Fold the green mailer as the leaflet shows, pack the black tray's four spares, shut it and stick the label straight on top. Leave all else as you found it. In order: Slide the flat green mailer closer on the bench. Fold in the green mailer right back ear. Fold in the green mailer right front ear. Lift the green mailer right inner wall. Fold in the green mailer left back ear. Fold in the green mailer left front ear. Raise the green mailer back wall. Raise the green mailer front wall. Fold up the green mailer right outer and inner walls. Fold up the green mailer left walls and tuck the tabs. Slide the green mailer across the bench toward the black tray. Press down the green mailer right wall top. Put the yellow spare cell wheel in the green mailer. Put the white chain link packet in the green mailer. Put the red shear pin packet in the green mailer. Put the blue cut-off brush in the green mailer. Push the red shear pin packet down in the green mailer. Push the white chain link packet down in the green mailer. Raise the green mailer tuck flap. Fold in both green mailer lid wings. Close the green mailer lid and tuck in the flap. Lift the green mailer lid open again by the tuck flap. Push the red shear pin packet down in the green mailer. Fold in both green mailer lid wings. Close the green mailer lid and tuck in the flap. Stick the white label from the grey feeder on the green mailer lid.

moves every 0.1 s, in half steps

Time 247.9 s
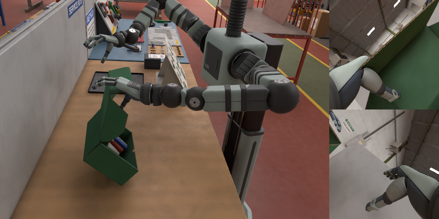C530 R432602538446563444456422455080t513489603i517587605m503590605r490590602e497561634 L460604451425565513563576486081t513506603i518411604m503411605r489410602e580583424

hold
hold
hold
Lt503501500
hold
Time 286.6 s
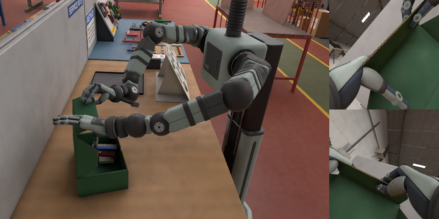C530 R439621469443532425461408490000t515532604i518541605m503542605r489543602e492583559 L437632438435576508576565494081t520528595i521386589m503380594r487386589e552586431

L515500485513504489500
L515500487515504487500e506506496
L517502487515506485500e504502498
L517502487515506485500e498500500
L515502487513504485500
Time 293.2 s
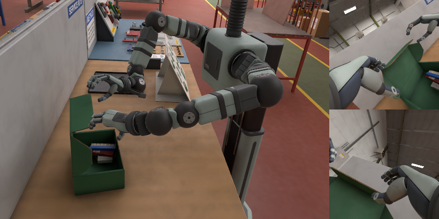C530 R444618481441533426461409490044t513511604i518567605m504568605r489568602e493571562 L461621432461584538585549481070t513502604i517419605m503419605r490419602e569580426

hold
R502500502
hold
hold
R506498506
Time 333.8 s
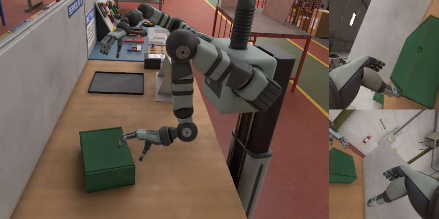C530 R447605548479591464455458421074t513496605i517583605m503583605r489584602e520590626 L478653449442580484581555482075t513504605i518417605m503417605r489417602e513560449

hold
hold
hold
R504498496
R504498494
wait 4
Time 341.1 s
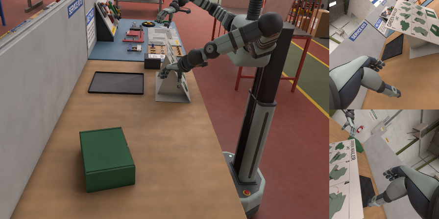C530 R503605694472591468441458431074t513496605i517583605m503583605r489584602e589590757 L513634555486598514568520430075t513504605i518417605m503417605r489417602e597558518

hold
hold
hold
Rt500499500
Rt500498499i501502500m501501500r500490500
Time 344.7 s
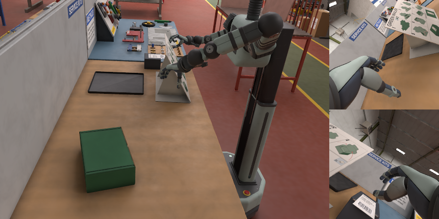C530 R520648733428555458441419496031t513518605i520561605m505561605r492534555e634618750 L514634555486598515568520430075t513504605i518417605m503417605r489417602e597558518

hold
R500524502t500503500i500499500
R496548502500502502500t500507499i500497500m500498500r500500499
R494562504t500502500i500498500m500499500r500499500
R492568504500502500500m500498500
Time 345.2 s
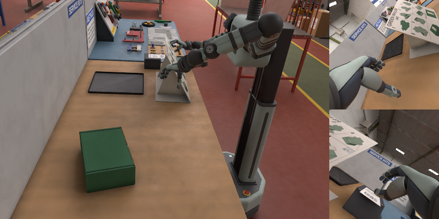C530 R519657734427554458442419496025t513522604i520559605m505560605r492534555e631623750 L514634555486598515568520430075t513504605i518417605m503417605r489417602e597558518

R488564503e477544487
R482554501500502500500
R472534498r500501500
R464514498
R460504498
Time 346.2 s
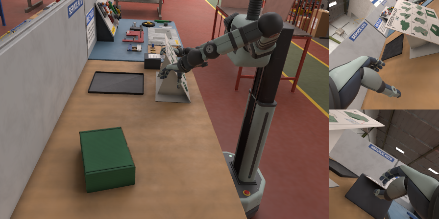C530 R507669734427555459441419497026t513520605i520559605m505559605r492534555e619634748 L514634555486598515568520430075t513504605i518417605m503417605r489417602e597557518

Rt500502500i500498500m500499500
Rt500506500i500495500m500495500
Ri500495500
Rt500505500i500494500m500495500
Rt500505500i500494500m500495500
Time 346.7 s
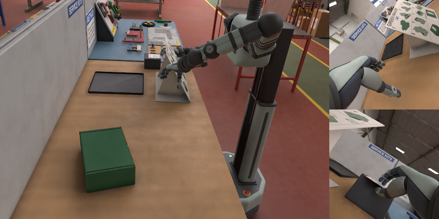C530 R507669734427555459441419497014t513526605i520553606m505553605r492534555e619634748 L513634555486598515568520430075t513504605i518417605m503417605r489417602e597557518

Rt500505500i500494500m500495500
Rt500505500i500494500m500495500
Rt500506500i500494500m500495500
Rt500506500i500494500m500500499
Rt500504499i500498499m500498499
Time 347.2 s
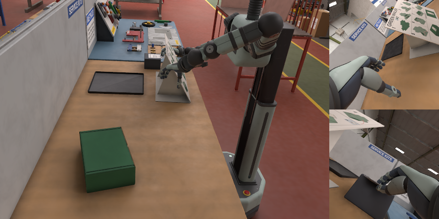C530 R507669734427554459442419497003t513533605i520546607m505550605r492534555e619634748 L514634555486598515568520430075t513504605i518417605m503417605r489417602e597557518

Rt500508497i499496498m500495498r500500498
Rt501512494i498493496m500492497
Rt501513494r500500498
Rt501510496i498493496r500500498
Rm499493497r500500498
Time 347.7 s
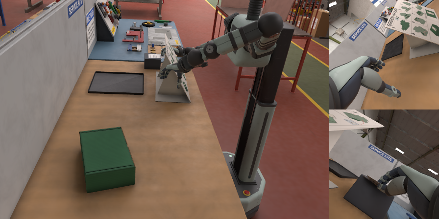C530 R507669734426554459442419497000t513536603i520545605m506548605r492534553e619634748 L514634555486598515568520430075t513504605i518417605m503417605r489417602e597557518

Rt501508497r500500498
R502502500r500500498
R502490500
R502476500r500500498
R502464500
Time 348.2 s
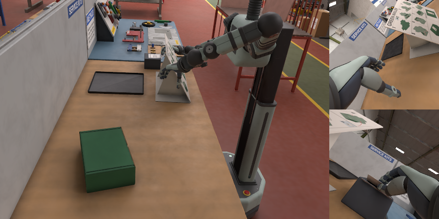C530 R507665734427555459441419497000t513536603i519545605m505546604r492534550e619632748 L513634555486598514568520430075t513504605i518417605m503417605r489417602e597557518

R502458500t501507497m500497498r500501498
R506452500t501506498i499494498m500498499r500501498
R506448500t501505498e513476511
R508444500r500501499e515476509
R508440500i499495498r500501499e517472509
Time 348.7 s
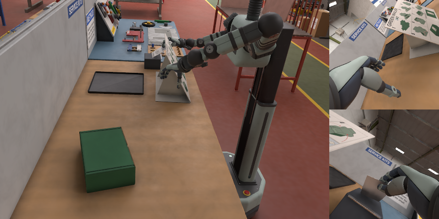C530 R508652734427555459441419497000t513536603i519544605m505546604r492536547e623625752 L513634555486598515568520430075t513504605i518417605m503417605r489417602e597558518

R508430500e517468509
R508420500e518468507
R506410500e516468507
R502406500500500500500e514476505
R500404498
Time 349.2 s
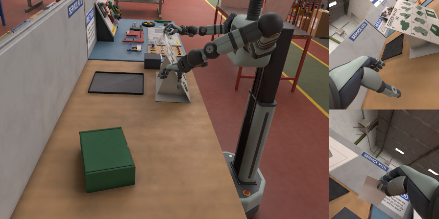C530 R508628734427554459441419497000t513536603i519544605m505546604r492536547e627617753 L514634555486598515568520430075t513504605i518417605m503417605r489417602e597558518

R500402498
R499404490
R497406478500498500500
R493414457502496500500
R488428435502496500500
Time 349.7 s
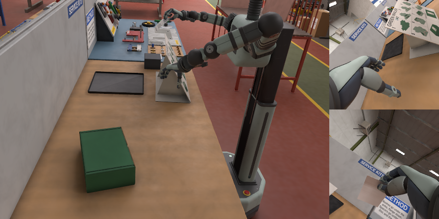C530 R506603727427554458442419496000t513536603i519544605m505546604r492536547e625611756 L514634555486598514568520430075t513504605i518417605m503417605r489417602e597558518

R483448417500496500500
R482464405500494500500
R482472399500494500500
R482476401500494498500
R482480399500492498500
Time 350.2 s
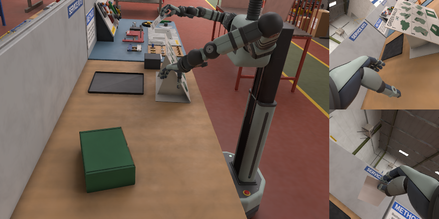C530 R500594700431556454441420493000t513536603i519544605m505546604r492536547e610603759 L513634555486598514568520430075t513504605i518417605m503417605r489417602e597557518

R482484399500492500500
R482488399500494500500
R482490397500494500500
R482494397500494500500
R482496399500494498500
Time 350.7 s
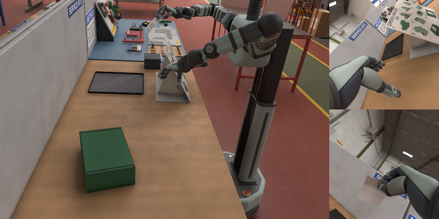C530 R494592671434556450441420489000t513536603i519544605m505546604r492536547e586590757 L513634555486598514568520430075t513504605i518417605m503417605r489417602e597557518

R480496399500494498500
R480498399500494500500
R482498399500494500500
R482498399500492500500t502505499
R482496399500492500500e420476423
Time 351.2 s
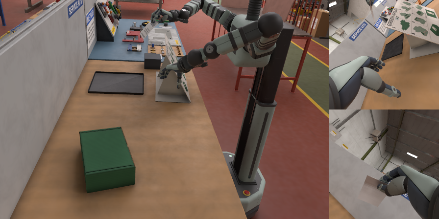C530 R488592642438557446441421485000t513536603i519544605m505546604r492536547e561577741 L513634555486598515568520430075t513504605i518417605m503417605r489417602e597557518

R482496401500494500500
R485498417500496498500
R488498435500496500500
R496496466
hold
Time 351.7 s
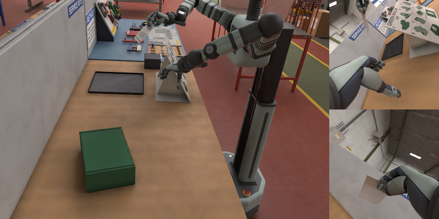C530 R484592624440557444441421483000t513536604i519544605m505546605r492536547e548572725 L513634554486598515568520430075t513504605i518417605m503417605r489417602e597557518

R504498506498500500500
hold
R502498502
B501503500
R502498500 B503509500
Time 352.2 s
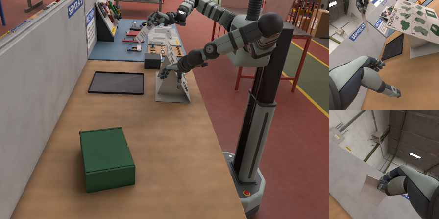C530 R484591624440557444441421483000t513536604i519544605m505546605r492536547e548572725 L513634555486598514568520430075t513504605i518417605m503417605r489417602e597557518

B505516501
B507522501
B510528501
B512534501
B513539501
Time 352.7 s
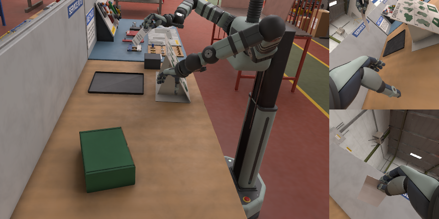C530 R480592608440557443441421483000t513536604i519544605m505546605r492536547e544572711 L510634538486598514569520430075t513504605i518417605m503417605r489417602e594557504

B514544501
B516548502
B517552502
B518556502
B519559502
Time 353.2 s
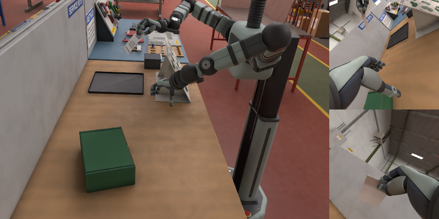C530 R473592578440557443441421483000t513536604i519544605m505546605r492536547e537572682 L503634508486598514569520431075t513504605i518417605m503417605r489417602e588557476

B520561502
B521563502
B521564502
B521564502
B521563502
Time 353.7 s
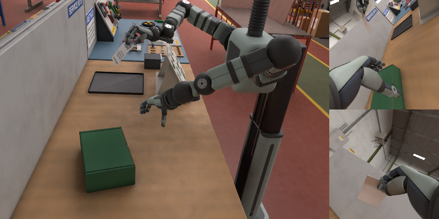C530 R465592540441557443442421482000t513536604i519544605m505546605r492536547e528572646 L495634471485598514570520431075t513504605i518417605m503417605r489417602e580557440

B521563502
B520561503
B520560503
B519557502
B518554501
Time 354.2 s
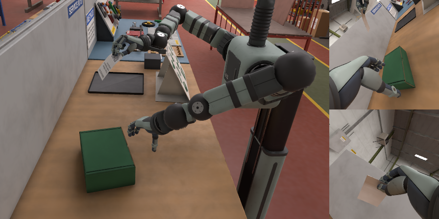C530 R458592508441557442442421482000t513536604i519544605m505546605r492536547e519572611 L489634439485598514570521432075t513504605i518417605m503417605r489417602e574557405

B516550501
B515545502
B513541502
B512536501
B510530501
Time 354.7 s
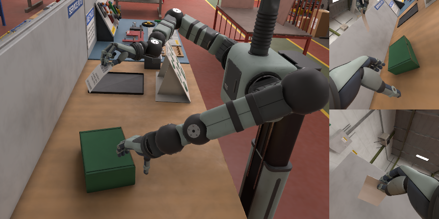C530 R452592480442557442442421481000t513536604i519544605m505546605r492536547e514572585 L484634411485598514571521432075t513504605i518417605m503417605r489417602e569557380

B508524501
B506518501
R504498506500500500500 B504512500
R504498506 B502506500
hold
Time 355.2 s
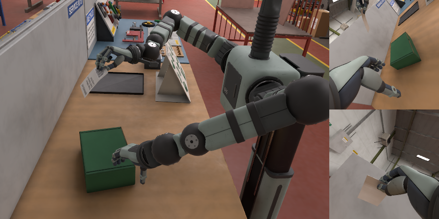C530 R451592472442557442442421481000t513536604i519544605m505546605r492536547e511572576 L482634404485598514571520432075t513504605i518417605m503417605r489417602e567557370

hold
hold
hold
hold
R502524500t501508497i499493497m499495498 L493508520496498498500t500499500i500502500m500502500r500502500
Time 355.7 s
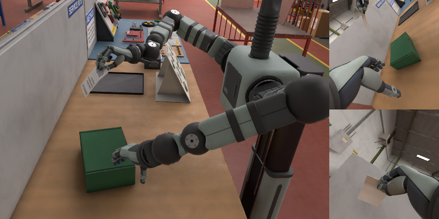C530 R451592473442557442442421481000t513536604i519544605m505546605r492536547e511572576 L482634404485598514571520433074t513504605i518417605m503417605r489417602e567557370

R502552500t502516493i498489495m499492496r500500501 L481516543494496494500t500496500i500506500m500506500r500506500
R500576502t503522489i497486493m499489494 L470526564491494489500t500492500i500509500m500509500r500509500
R500592502 L463532576489492487500t500490500i500510500m500510500r500511500
R500598502r500500499 L461536580489492487500t500491499i500510500m500511500r500511500
R502598498 L463536580489492487500t500491499i500511500m500511500r500511500
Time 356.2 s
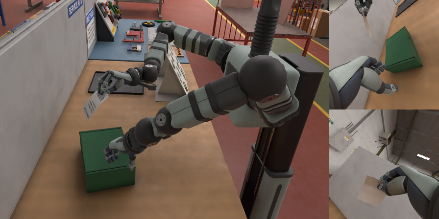C530 R451613472442557442441421480000t512537603i520543605m505546604r492536548e506584572 L474642421495600505576507435052t513494605i518429605m503429605r489429602e548554382

R504596496e480572473 L465536578489494487500t500491500i500511500m500511500r500511500
R504594496498500500500e484576473 L465534576491494489500t500490500i500511500m500511500r500511500
R502580500 L470528564492494492500t500490500i500511500m500511500r500511500
R502560500 L477520549492494494500t500490500i500506500m500511500r500505500
R504532498 L490510525t500489500i500506500m500506500r500505500
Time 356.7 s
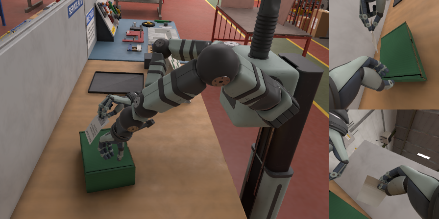C530 R451638471443557441441421481000t512537603i520543605m505546604r492536547e502601566 L465652440506600496580493440019t513478605i518446606m503447606r489445602e530555400

L500502508t500498499i500504499m500502499r500504500
R504498498 L504498498500500500500t501486496i499512497m501505498
Lt500498500i500502500m500501500
Lt500497499i500501500m500501500
Lt501487495i500507497m500504498
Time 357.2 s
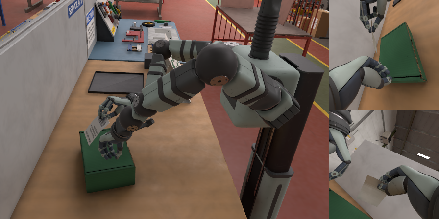C530 R451638471442557442441421481000t512537603i520543605m505546604r492536547e502602565 L465652440506600496580493440006t513470603i517452605m503450605r489449602e529555401

R502508502494506500500 Lt499501501i500498500m500499500
R504526504484516497500 Lt500496500i500502500m500501500
R504540504482518495500 Lt499507503i500495502m500497502
R506544504488512497500
R514544507494508500500
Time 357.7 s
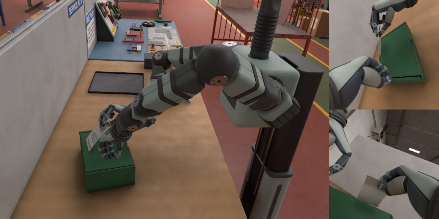C530 R452646472438553442438422495000t513537603i520543605m505546604r492536547e502612560 L465652440506600496580493440006t513469604i517451605m503450605r489449602e529555401

R523540509
R527538510
R527540510e514540501
R522540507e520546505
R516538505e522544507
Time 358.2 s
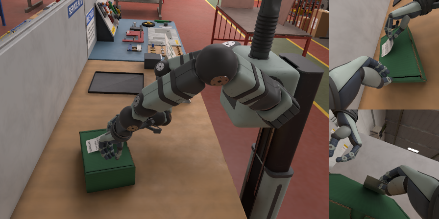C530 R458658474437552443438422497000t512537603i520543605m505546604r492536547e506624559 L465652440506600496580493440009t512471605i517450606m503450606r489449602e529555401

R510528503e516530505
Rt505521489i496486493m499490495
hold
hold
L481500519
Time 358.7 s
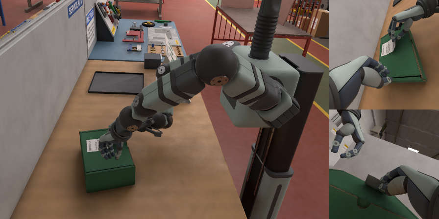C530 R459661474437552443438422497000t512537603i518544605m503545604r492536547e508628559 L465652440506600496580493440009t512471605i517450606m503450606r489449602e529555401

Rt505521490i498484492m501491496 L460502538
R502500502 L443506555
L432508566
L432512572
L439518575
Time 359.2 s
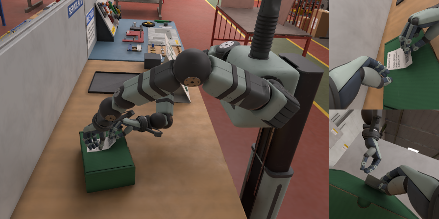C530 R459661474437552442438422497000t513537603i518544605m505545605r492536547e508628559 L449654455506600496580492440009t512471605i517450606m503450606r489449602e518563416

L458528572
L476534563
L490532535
L497528512
L502516500
